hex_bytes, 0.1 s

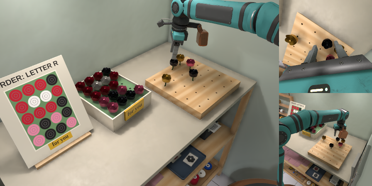R 166 585 1030, -10 100 0, 1 1 100, 56. Camera 1515, 0 63 78, 100 -1 0

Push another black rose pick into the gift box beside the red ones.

7F080480C8008008007EB
